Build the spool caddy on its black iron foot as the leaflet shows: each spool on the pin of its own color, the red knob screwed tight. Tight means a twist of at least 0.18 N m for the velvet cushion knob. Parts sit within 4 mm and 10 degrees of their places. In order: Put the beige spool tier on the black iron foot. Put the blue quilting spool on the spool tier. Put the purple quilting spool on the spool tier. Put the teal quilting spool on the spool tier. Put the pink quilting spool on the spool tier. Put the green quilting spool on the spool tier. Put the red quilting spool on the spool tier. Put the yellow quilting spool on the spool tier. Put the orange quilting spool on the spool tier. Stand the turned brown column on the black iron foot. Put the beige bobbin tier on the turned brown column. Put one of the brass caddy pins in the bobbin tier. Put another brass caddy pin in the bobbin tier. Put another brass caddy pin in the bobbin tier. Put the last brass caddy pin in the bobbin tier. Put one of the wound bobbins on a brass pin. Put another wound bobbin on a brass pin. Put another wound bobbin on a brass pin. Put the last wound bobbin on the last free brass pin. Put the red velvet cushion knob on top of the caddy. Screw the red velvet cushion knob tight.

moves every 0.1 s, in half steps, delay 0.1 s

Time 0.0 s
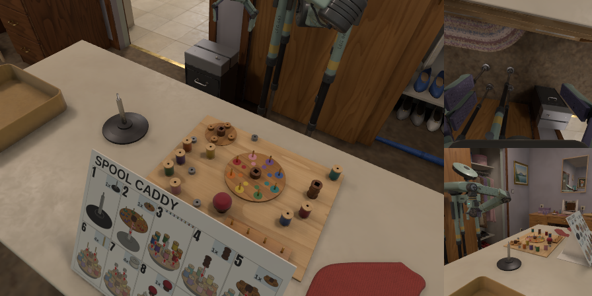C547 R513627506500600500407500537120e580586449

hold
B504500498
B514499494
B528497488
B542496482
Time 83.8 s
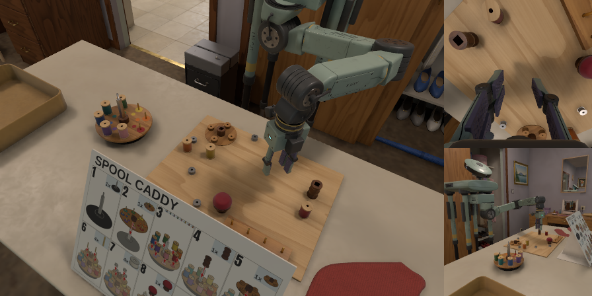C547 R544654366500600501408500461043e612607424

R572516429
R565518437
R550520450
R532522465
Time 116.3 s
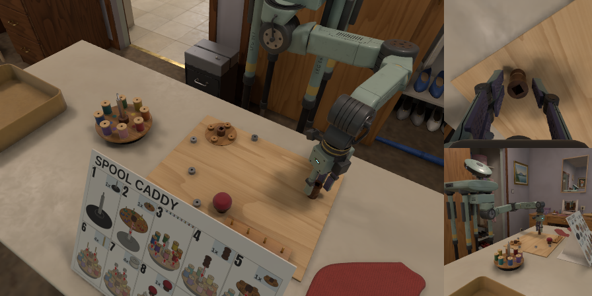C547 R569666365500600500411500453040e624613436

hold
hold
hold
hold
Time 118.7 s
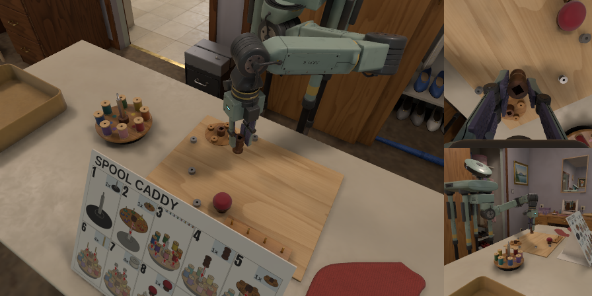C547 R511646390500600500412500453027e595596414

R406476540
R407476541
R405476543
R408476540
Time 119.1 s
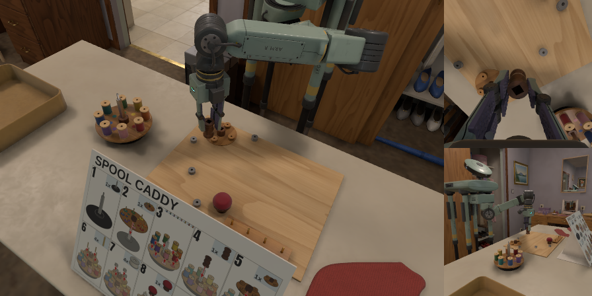C547 R490641399500600500412500453027e577591408

R409476538
R406476540
R407476541
R406476540e404496497
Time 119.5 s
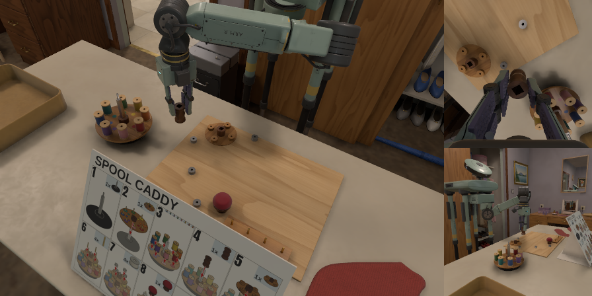C547 R470636407500600501412501453027e557586406

R407476539e402510496
R408476540e403504505
R407478541
R408480540
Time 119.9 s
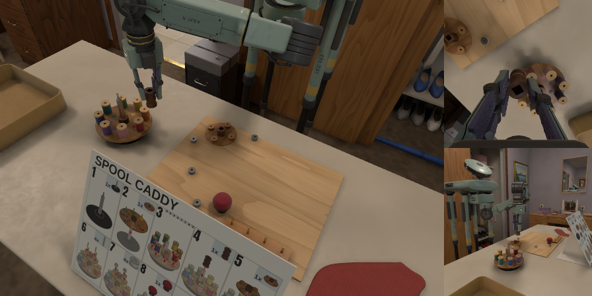C547 R447630417501600501412501453027e535586407

R410482539
R421490534
R438498527
R460508516
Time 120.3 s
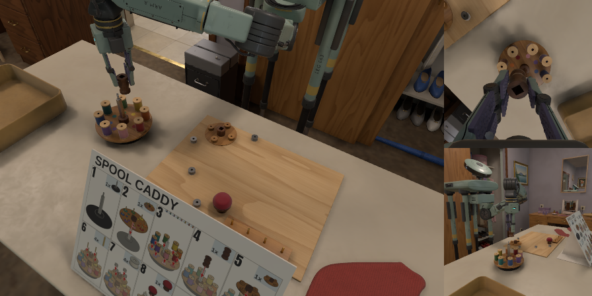C547 R430628424501600500412501453027e518586413

R479516508
R492512503
hold
R500500500
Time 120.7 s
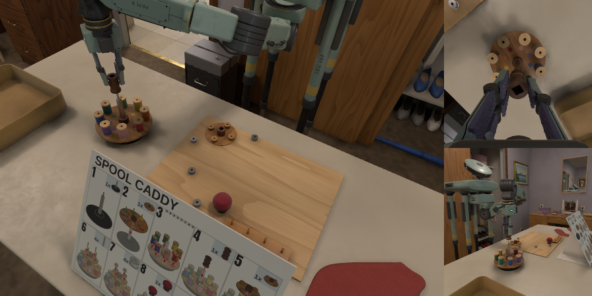C547 R427630426500600500411500453027e515587414

hold
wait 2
R500500500500502500500
R501504502
R502506503500502500500
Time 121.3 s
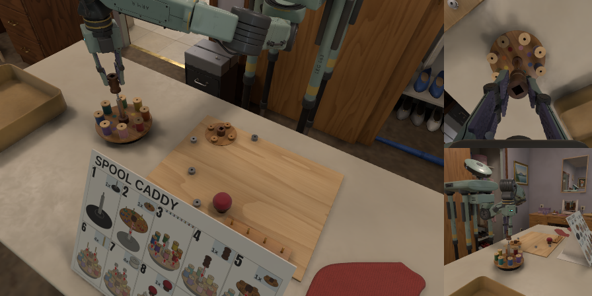C547 R427630426500600500411500454027e515587414

R501508502
R500510500
R500512500
R500510500
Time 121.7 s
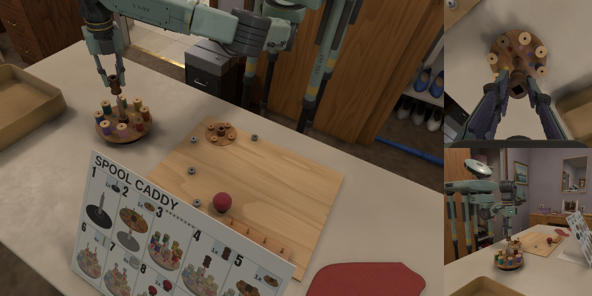C547 R428632426500600500411500455027e516588413

R500510500
R500510500
R500510500
R500510500
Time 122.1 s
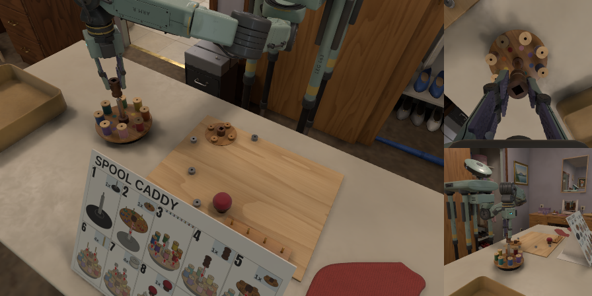C547 R428634426500600500411500455027e516589413

R500512500
R500512500
R500510500
R500510500
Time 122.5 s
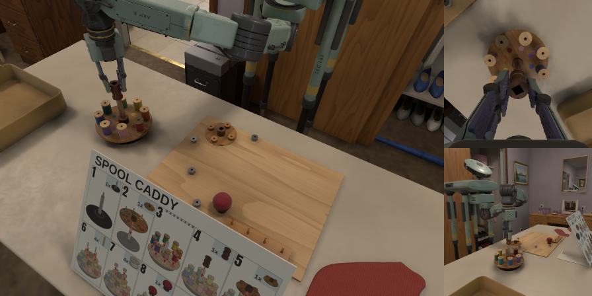C547 R428637426500600500411500455027e516590412

R500510500
R500510500
R500510500
R500512500
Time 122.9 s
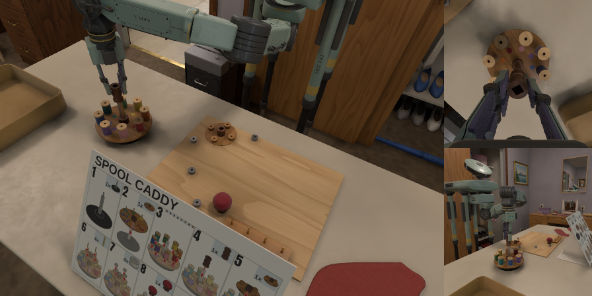C547 R428639426500600500411500455027e516591412

R500512500
R500508500
hold
hold
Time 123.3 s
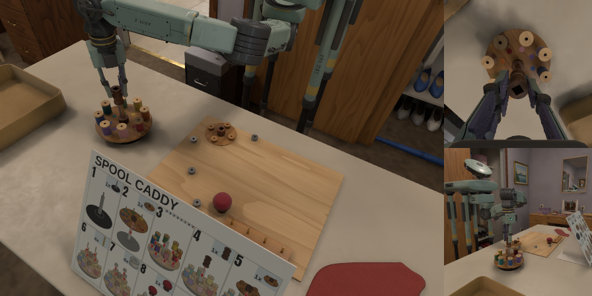C547 R428641426500600500411500455027e516591411

hold
R500518500
R500538500
R500550500
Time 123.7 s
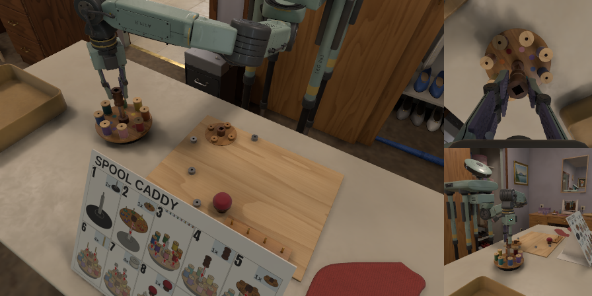C547 R428645426500600500411500455027e516593410

R500552500
R500544500
R500532500
R500520500
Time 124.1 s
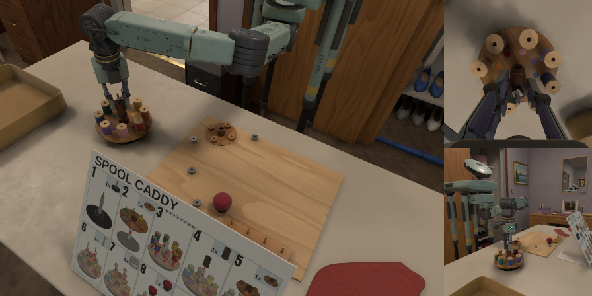C547 R428654426500600500411500455027e516597409

R500514500
hold
hold
R500500500500500500512
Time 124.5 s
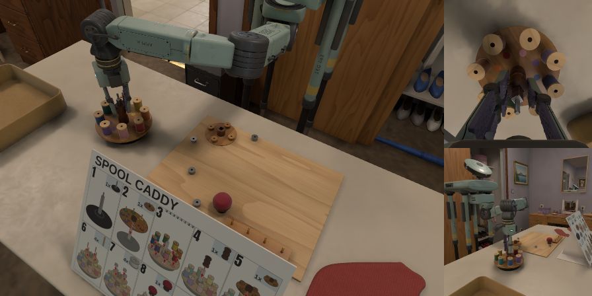C547 R428656426500600500411500455027e516598409

hold
hold
hold
hold
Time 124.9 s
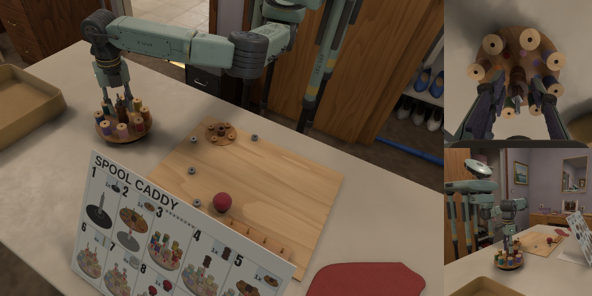C547 R428656426500600500411500455040e516598409

hold
R500482500
R502460499
R509432496500500500503
R523418491
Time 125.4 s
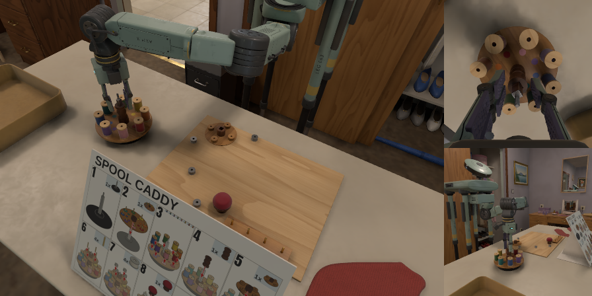C547 R428650426500600500411500455040e517595410

R543422482
R564440472
R581476462
R590508461
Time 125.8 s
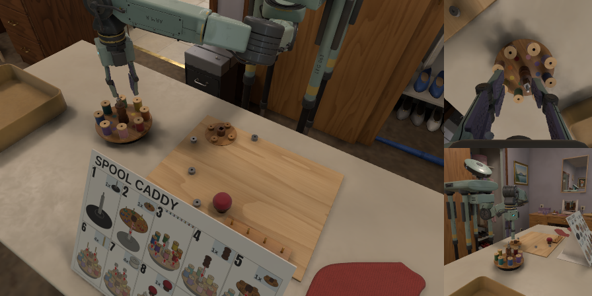C547 R439635421499600500411499455043e530589407

R591528465
R592536471
R594540480
R596540486
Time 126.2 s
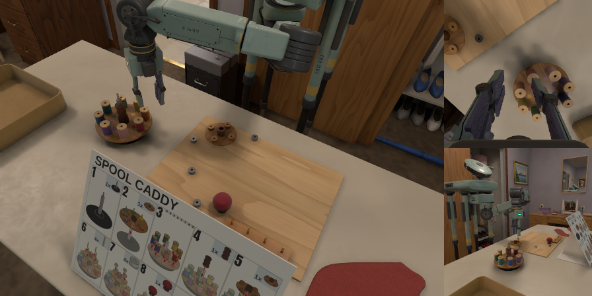C547 R459641414499600500411499455043e551592403

R595538496
R597538505
R595538513
R593538520
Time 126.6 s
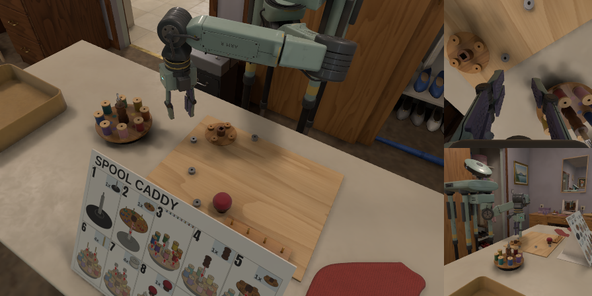C547 R480649414499600500411499455042e572597405

R592540526502502499500
R587540526
R574540521
R555538515
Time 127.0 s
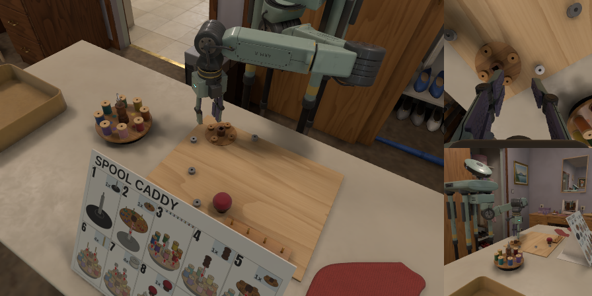C547 R499658420499600500410499455043e591602410

R534534510
R515524504
R506514501
R501504502
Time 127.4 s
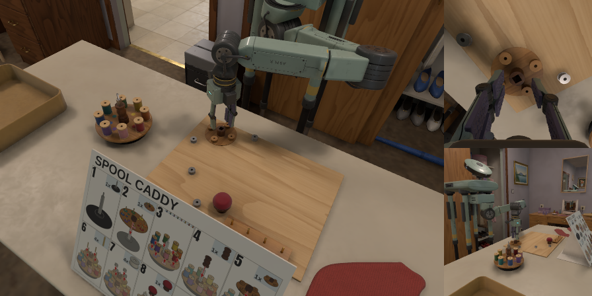C547 R505665421500600500410500456043e595605412

hold
R500500500
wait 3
R499502498
hold
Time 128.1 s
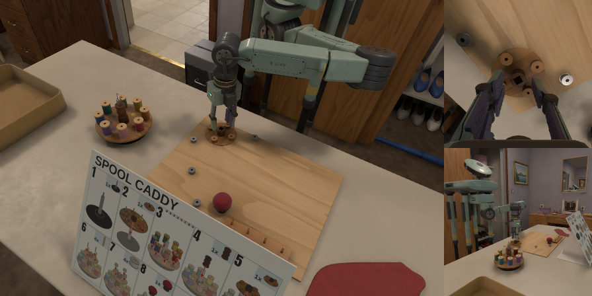C547 R505665421500600500410500455043e595605412

hold
hold
R500512500
R500524503
R500526503
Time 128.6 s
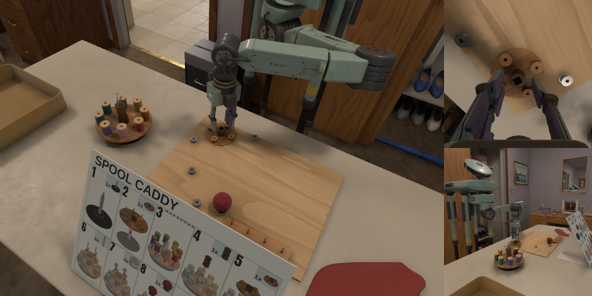C547 R505667421500600501410500455042e595607411

R500520500
R500510500
hold
R500500500
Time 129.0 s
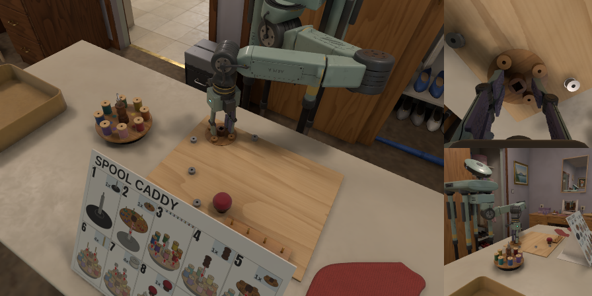C547 R505670422500600501410500455043e595608411

R500500500499500498476
hold
hold
hold
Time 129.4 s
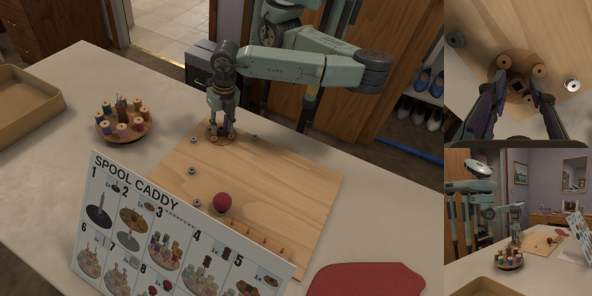C547 R505670422500600500410500455028e594607411

hold
hold
hold
hold
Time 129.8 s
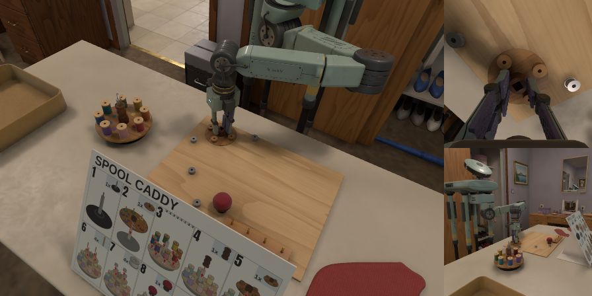C547 R505670422500600500410500455026e594607411

R500500500500500500490
hold
hold
hold
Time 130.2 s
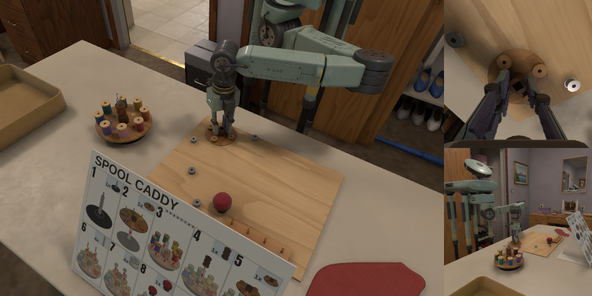C547 R505670422501600500410500455026e594607411

hold
R491484501
R478466501
R455454502
R432448504
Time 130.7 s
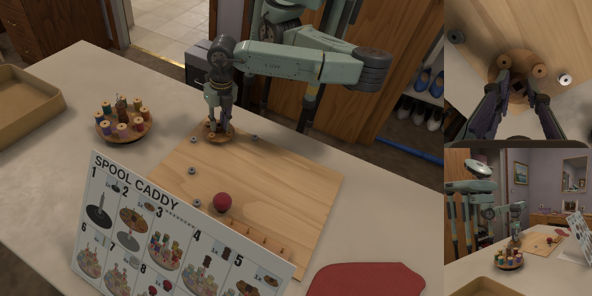C547 R500664422500600500411500455026e589604409

R417446505
R410446505
R410450508
R410452508
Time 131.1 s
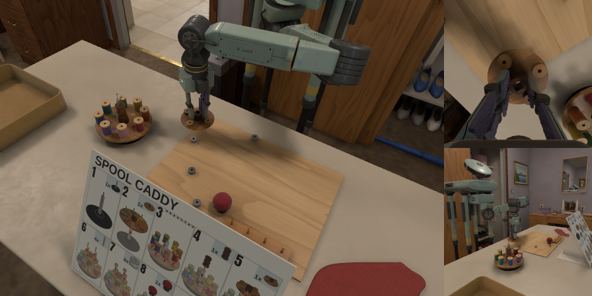C547 R482653423501600500411501455026e569597404

R407450507500500503500
R407450507
R410452505
R410454505
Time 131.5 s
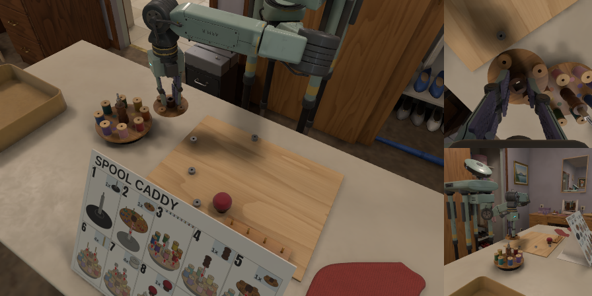C547 R461642424500600500411501455026e549591404

R409454506
R409456506
R406460505
R409468506
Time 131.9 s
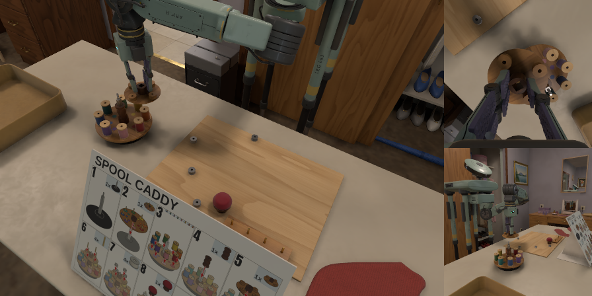C547 R442632425501600501411501455026e529587409

R420486505
R439504504
R464518501
R484524499
